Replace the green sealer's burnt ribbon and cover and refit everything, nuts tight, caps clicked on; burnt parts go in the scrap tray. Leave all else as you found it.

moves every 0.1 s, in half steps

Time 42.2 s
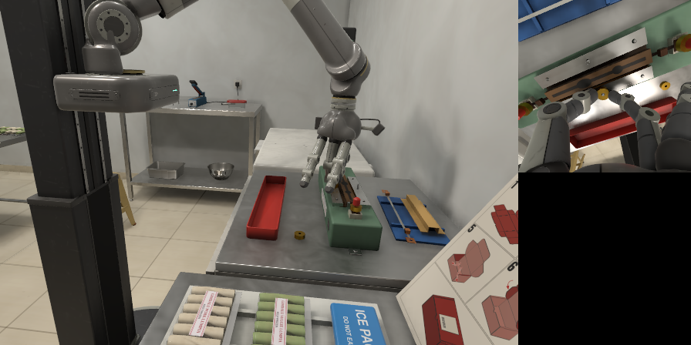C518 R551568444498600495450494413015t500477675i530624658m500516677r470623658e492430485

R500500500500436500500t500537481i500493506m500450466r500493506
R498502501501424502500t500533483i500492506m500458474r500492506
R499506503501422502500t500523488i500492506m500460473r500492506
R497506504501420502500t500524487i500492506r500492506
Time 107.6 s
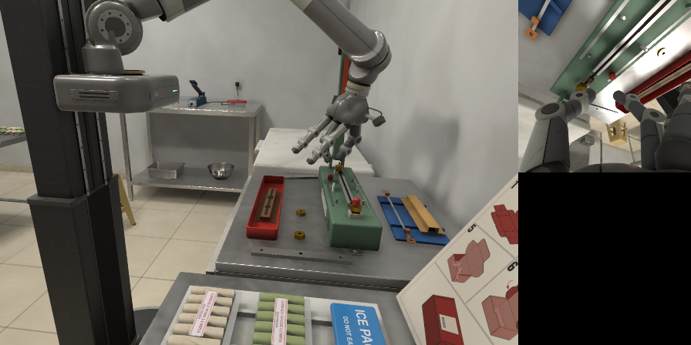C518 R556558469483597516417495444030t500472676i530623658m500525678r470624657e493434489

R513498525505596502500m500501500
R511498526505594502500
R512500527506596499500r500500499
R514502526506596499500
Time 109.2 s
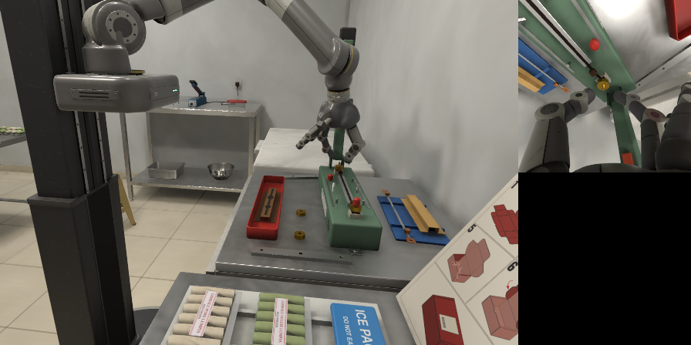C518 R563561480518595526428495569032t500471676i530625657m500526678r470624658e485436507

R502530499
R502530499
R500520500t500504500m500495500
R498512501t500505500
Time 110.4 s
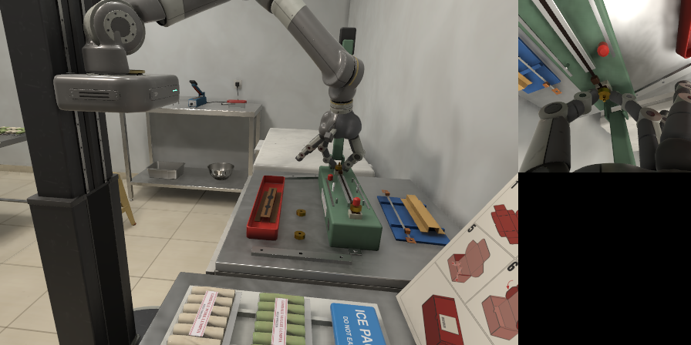C518 R563568480511595529413495549016t500479675i530618663m500518677r470614666e490440503

R505498497500388500500i500492506r500495503
R505498497500386500500i500492506r500496503
R504498500500386500500i500492505r500497502
R504498500500394500500i500493505r500496503
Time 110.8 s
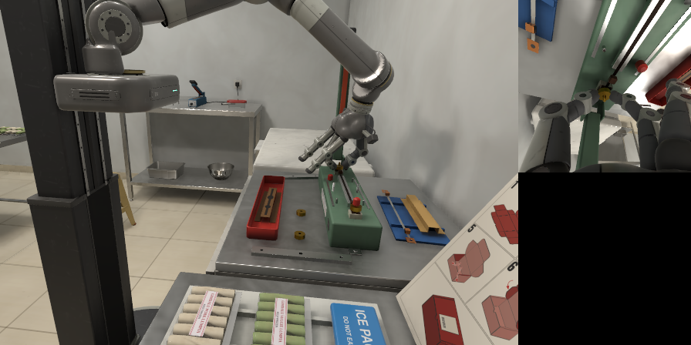C518 R564568480487595528404495474016t500479674i530609669m500518677r470610669e498445490

R504498498500434500500i500495503r500498501
hold
Ri500500499
Ri500499501r500497502
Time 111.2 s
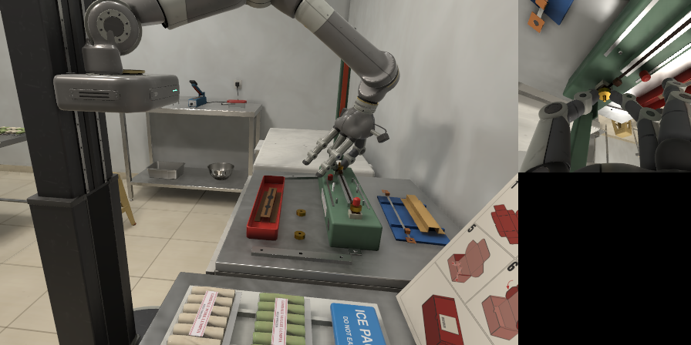C518 R564568480479595523415495447016t500479674i530604672m500518677r470607670e500447488

Rt500526488i500498501m500460478r500497502
R499492498t500509497i500498501m500485495r500499500
R499488498t500499500i500499500m500501500r500502499
R499482498t500498500i500502499m500501500
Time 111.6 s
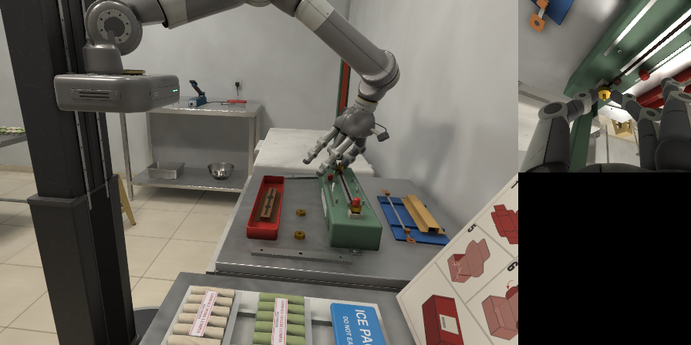C518 R564567480480595523415495447019t500477675i530603673m500520678r470607671e499446488

R499478498500506500500t500497499m500502499
R493488499498538496500t500495500i500503498m500506500r500502499e484478520
R488496502498572492500t500494500i500511492m500508500r500505496e468464538
R484498504495584491500t500495501i500513491r500506496
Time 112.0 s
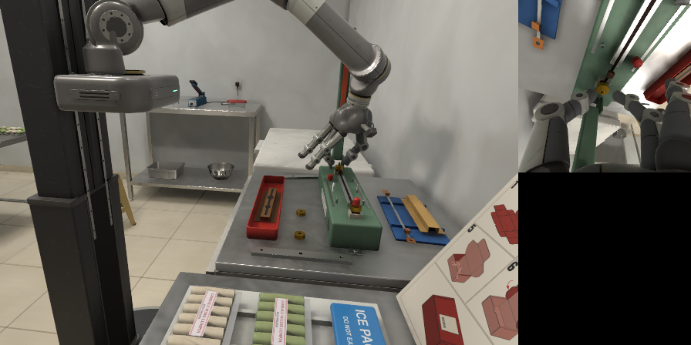C518 R562564480493596527402498481030t500472675i530610668m500525677r470608670e495441492

R486500503494580492500i500515489r500514489
R492512502495550496500t500498501i500511492m500502501
R496520502497518499500i500507494
R492516515r500505496
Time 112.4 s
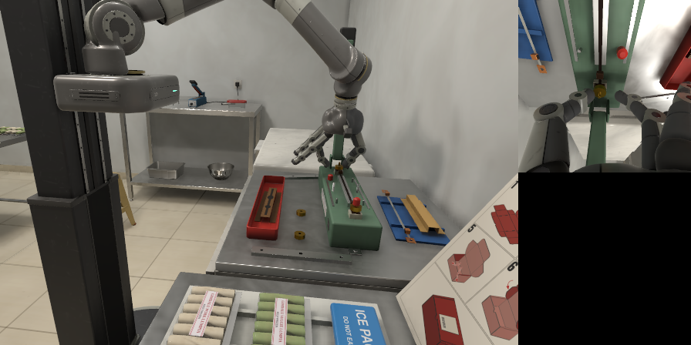C518 R561566481504597525401500513035t500470676i530623659m500528678r470618663e490438500

R482506530t500499500i500502498r500505496
R466502530i500504496r500505496
R456502515r500504496
R456504490501498502500t500505499
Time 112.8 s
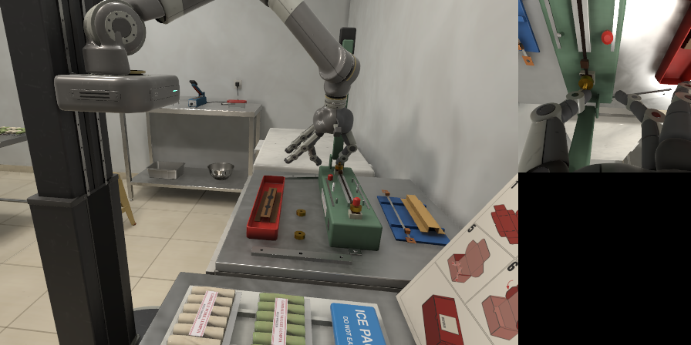C518 R555567486504597526401501512041t500464676i530622660m500528678r470623658e487435503

R464502463t500507499
R487496446t500507499i500503497
R513492443
R532494467t500498501
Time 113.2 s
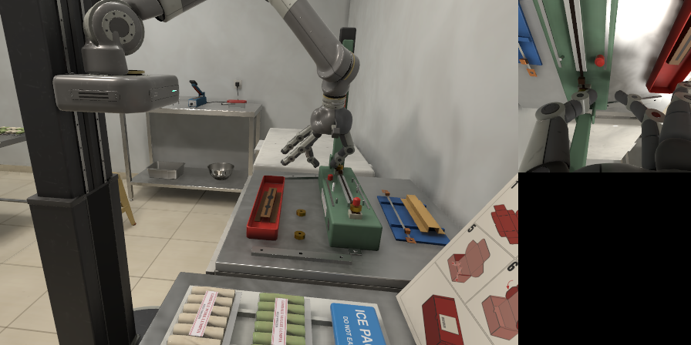C518 R553566477504597526401500512029t500476674i530621660m500528678r470624657e488433499

R540500490t500496501
R542506514t500492502i500503497
R534510538t500490503
R511510551t500491503
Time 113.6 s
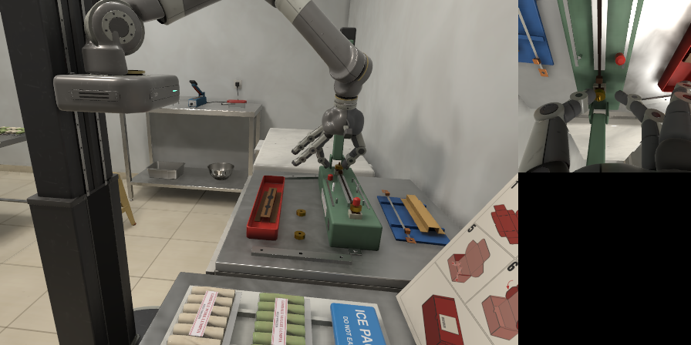C518 R561566480504597525401500513035t500470676i530620661m500528678r470624657e491438499

R486508551t500493502i500503497
R466504534
R457502512t500501500i500503497
R458500486t500503499i500503497
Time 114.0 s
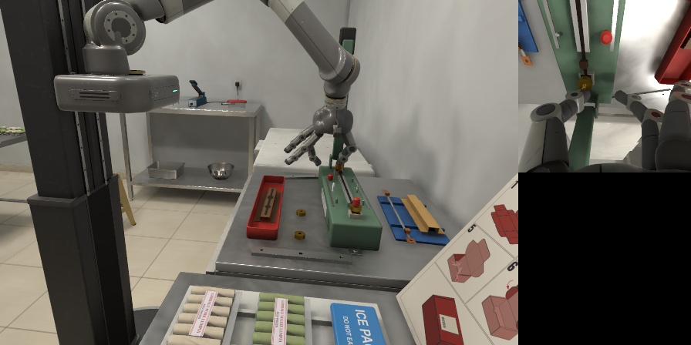C518 R555567486504596526401501512043t500462678i530618663m500528678r470624657e487435503

R467500463t500506499i500503497
R486496444t500508499i500503497
R510492438t500504499
R534492457
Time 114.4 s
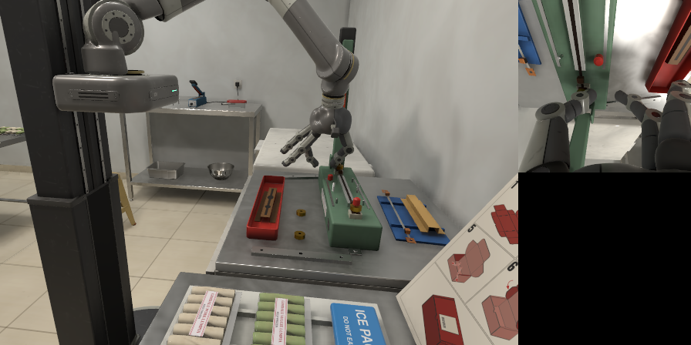C518 R553565477504597526401500512031t500475675i530616665m500528678r470624657e487433499

R544500488t500496501
R543506517t500493502i500506495
R532512538t500492502
R509510545t500494501
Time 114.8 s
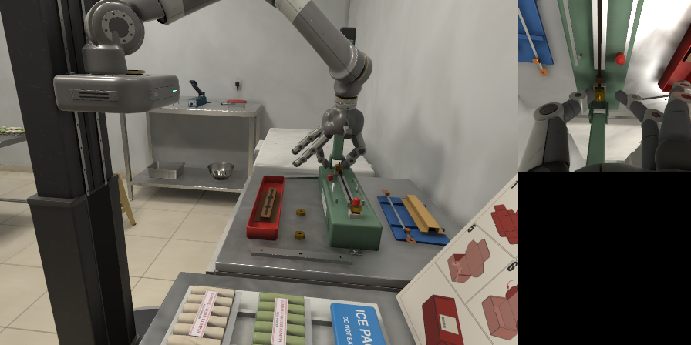C518 R561566480503597525401500513037t500468676i530618663m500528678r470624657e491437498

R485508549t500496501i500505496
R466502534i500505496
R457500512t500502500i500505496
R458500486t500505499i500504496e488484504
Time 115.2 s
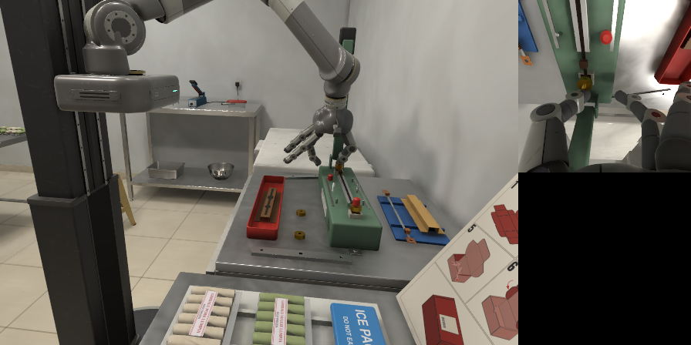C518 R555567486504596526401501512043t500463677i530623659m500528678r470624657e487435503

R466502466t500507499
R477504462t500508499i500503497
Rt500504499i500505496
hold
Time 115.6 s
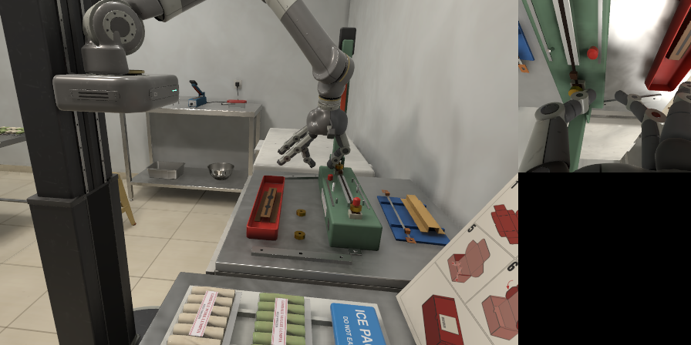C518 R551567481504597526401501512032t500473675i530624658m500528678r470624657e486433502

Rt500498500i500502498
Rt500496501
R504500498t500495501
R509494484
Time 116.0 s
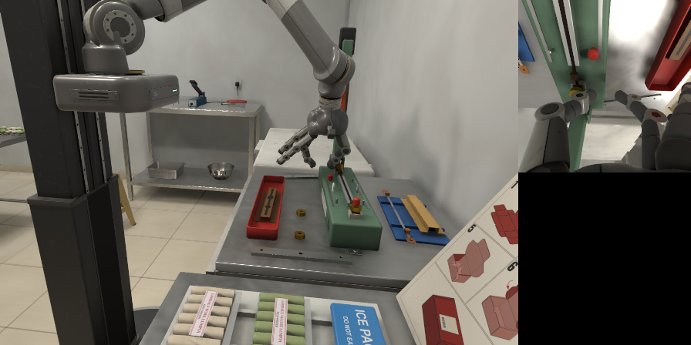C518 R551567481503597526401500512031t500474675i530625657m500528678r470624657e487433501

R520488469t500494502
R535490472t500492502
R544498485t500490503
R545508512t500487503
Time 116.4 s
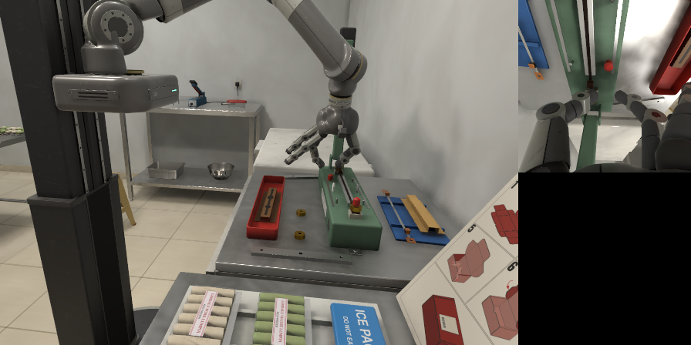C518 R557565476503597525401500513032t500474675i530625657m500528678r470624657e490435498

R536512537t500486504
R509510547t500491502
R486504542t500497501
R470498525t500503499
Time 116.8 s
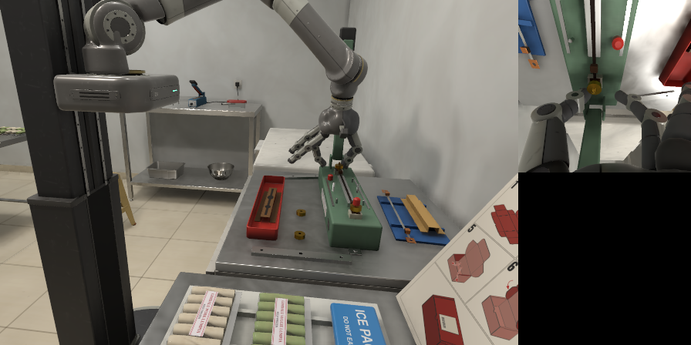C518 R558567485503597526401500512042t500463677i530625657m500528678r470624657e489438502

R461500507t500506499
R461502487t500507498
R467500463t500509498
R489494445t500507498
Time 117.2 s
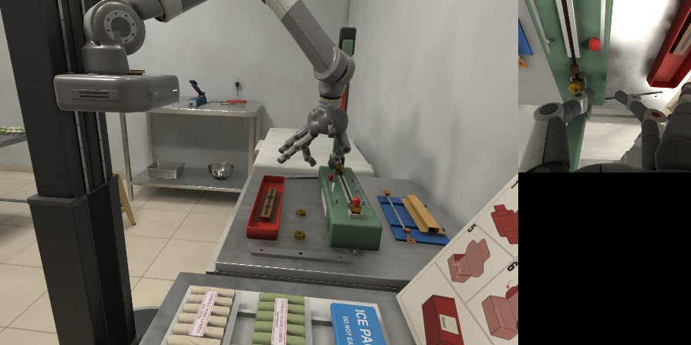C518 R551567484503597526401500511034t500471675i530625657m500528678r470624657e486433502

R514490445
R533494469t500498501
R543498491t500496501
R541506517t500494502
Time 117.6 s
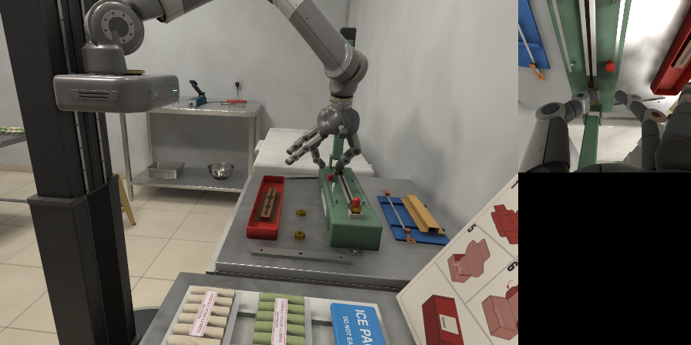C518 R558565476503597526401500513031t500474675i530625657m500528678r470624657e490435498

R533512539t500493502
R509510545t500495502
R486508546t500497501
R468502529
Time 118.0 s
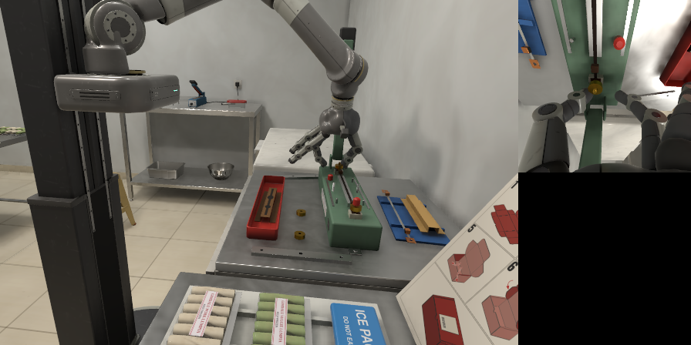C518 R559567485503597526401500512039t500466677i530625657m500528678r470624657e489438501

R456500508t500502500
R459500483t500503499
R469500462t500505499
R491494450t500503499
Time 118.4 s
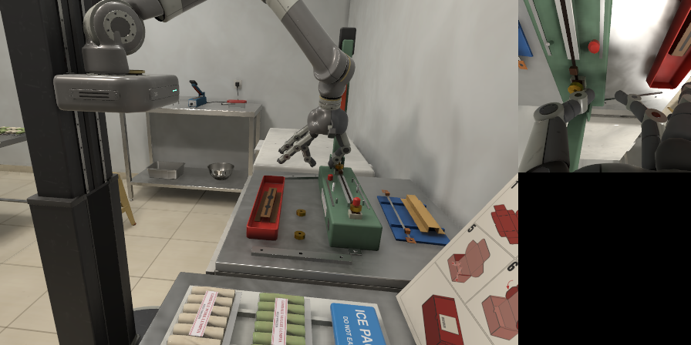C518 R551567482503597526401500511034t500471675i530625657m500528678r470624657e486433502

R516488450
R536492469
R545498492t500494501
R541504517
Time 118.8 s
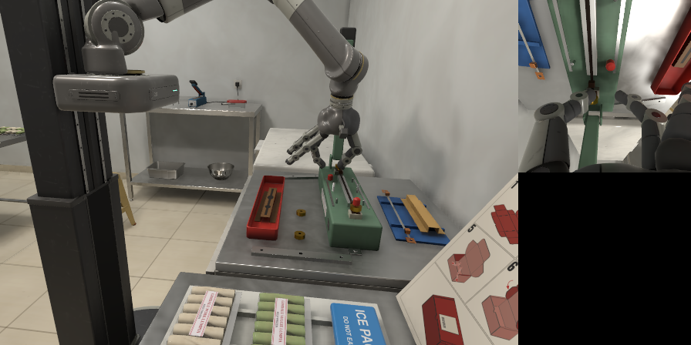C518 R558566476503597526401500513034t500471675i530625657m500528678r470624657e490435497

R531512536t500494502
R509510545
R488506545e485502531
R470500528t500501500
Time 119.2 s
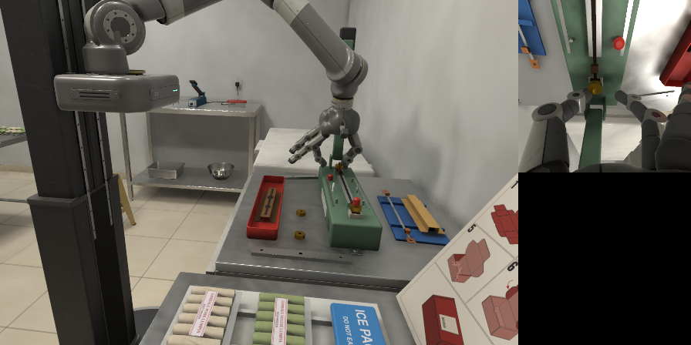C518 R559567485503597526401500512040t500465677i530625657m500528678r470624657e489438502

R457500509t500502500
R461500482t500504499
R470500461t500505499
R491494450
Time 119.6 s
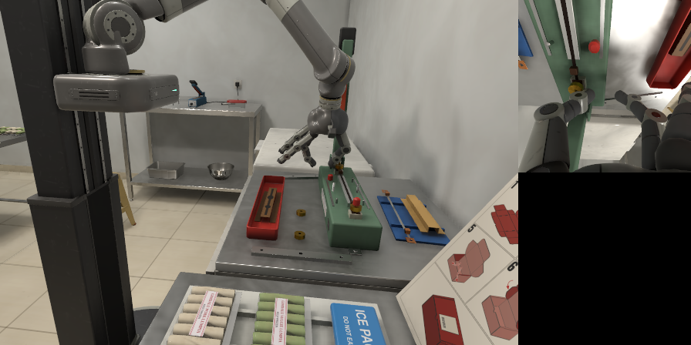C518 R551567484503597526401500511034t500471676i530625657m500528678r470624657e486434502

R515488451
R535492468
R546498489t500494501
R543504516t500493501
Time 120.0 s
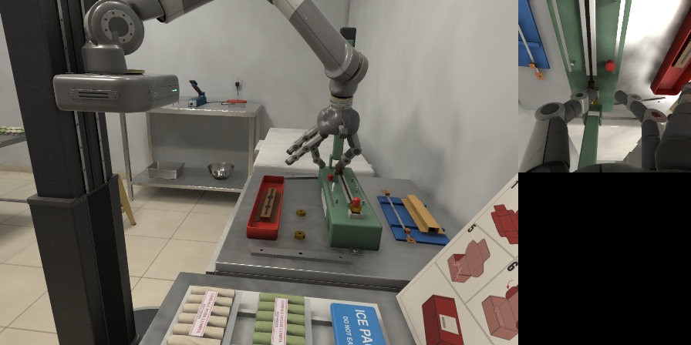C518 R558566476503597526401500513034t500471675i530625657m500528678r470624657e490436498

R534508534t500494501
R525496525506498503500
R522482507512492509500m500498499
R517480493508472507500t500507498i500497503m500488496r500497503
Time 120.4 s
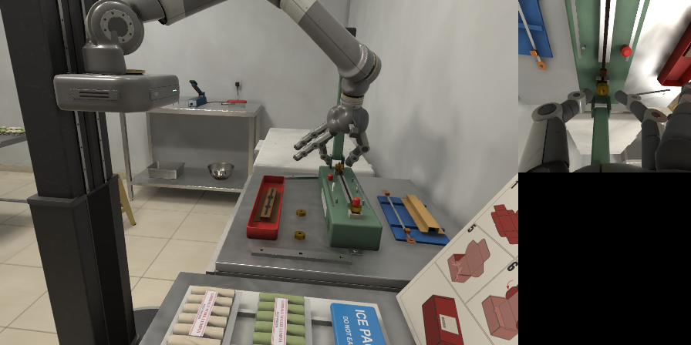C518 R563564480497595530400495507037t500467676i530625657m500527678r470624657e493439496

R508492494504454503500t500517495i500493506m500475491r500494505
R504500500502446499500t500503500i500500499m500502501r500501499
R503500501500448500500i500503498
R502500499500468500500r500504497
